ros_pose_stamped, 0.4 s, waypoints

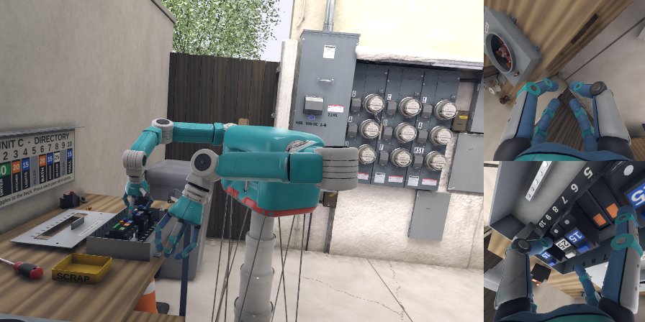R 471 -175 100, -15 -31 -94, 86 -50 3, 51, tips 0 -32 123, 90 0 114, 0 32 123, -94 0 110. L 501 390 184, 42 9 -90, -45 -85 -29, 27, tips 0 21 123, 21 0 123, 0 -20 123, -21 0 123. Base. Camera 693 1050 521, -47 -87 -17, -88 46 9
right_pose: {position: {x: 0.4713, y: -0.1754, z: 0.1000}, orientation: {x: 0.855, y: 0.489, z: -0.141, w: 0.098}}
right_gripper: {position: 0.0508}
right_thumb: {thumb_x: 0.0000, thumb_y: -0.0320, thumb_z: 0.1227}
right_index: {index_x: 0.0897, index_y: 0.0000, index_z: 0.1138}
right_middle: {middle_x: 0.0000, middle_y: 0.0322, middle_z: 0.1231}
right_ring: {ring_x: -0.0942, ring_y: 0.0000, ring_z: 0.1105}
left_pose: {position: {x: 0.5014, y: 0.3903, z: 0.1843}, orientation: {x: -0.941, y: 0.258, z: -0.192, w: 0.103}}
left_gripper: {position: 0.0274}
left_thumb: {thumb_x: 0.0000, thumb_y: 0.0206, thumb_z: 0.1234}
left_index: {index_x: 0.0208, index_y: 0.0000, index_z: 0.1232}
left_middle: {middle_x: 0.0000, middle_y: -0.0201, middle_z: 0.1228}
left_ring: {ring_x: -0.0208, ring_y: 0.0000, ring_z: 0.1232}
base: {forward: 0.0000, left: 0.0000, turn_left: 0.000}

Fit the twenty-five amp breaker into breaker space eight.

right_pose: {position: {x: 0.4690, y: -0.1875, z: 0.1192}, orientation: {x: 0.855, y: 0.502, z: -0.093, w: 0.092}}
right_gripper: {position: 0.0547}
right_thumb: {thumb_x: 0.0000, thumb_y: -0.0340, thumb_z: 0.1227}
right_index: {index_x: 0.1035, index_y: 0.0000, index_z: 0.1006}
right_middle: {middle_x: 0.0000, middle_y: 0.0342, middle_z: 0.1231}
right_ring: {ring_x: -0.0963, ring_y: 0.0000, ring_z: 0.1083}
left_pose: {position: {x: 0.5015, y: 0.3907, z: 0.1843}, orientation: {x: -0.942, y: 0.257, z: -0.190, w: 0.099}}
left_gripper: {position: 0.0283}
left_thumb: {thumb_x: 0.0000, thumb_y: 0.0213, thumb_z: 0.1226}
left_index: {index_x: 0.0206, index_y: 0.0000, index_z: 0.1228}
left_middle: {middle_x: 0.0000, middle_y: -0.0205, middle_z: 0.1230}
left_ring: {ring_x: -0.0207, ring_y: 0.0000, ring_z: 0.1228}
base: {forward: 0.0011, left: 0.0000, turn_left: 0.000}
